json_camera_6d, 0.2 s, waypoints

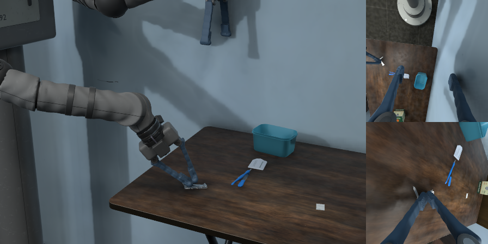R 21 150 1462, 59 73 34, 80 -59 -13, 0. L 100 -258 1695, 0 94 35, 49 -31 81, 124. Camera 678, 0 -94 -35
{"right": {"position": [0.021, 0.150, 1.462], "rotation": [-0.105, -0.349, 0.931, 0.797, -0.589, -0.131], "gripper": 0.000}, "left": {"position": [0.100, -0.258, 1.695], "rotation": [-0.870, -0.169, 0.462, 0.492, -0.307, 0.814], "gripper": 0.124}}

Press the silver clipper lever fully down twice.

{"right": {"position": [0.021, 0.151, 1.463], "rotation": [-0.103, -0.349, 0.931, 0.801, -0.584, -0.130], "gripper": 0.000}, "left": {"position": [0.101, -0.258, 1.695], "rotation": [-0.870, -0.170, 0.462, 0.492, -0.307, 0.814], "gripper": 0.124}}
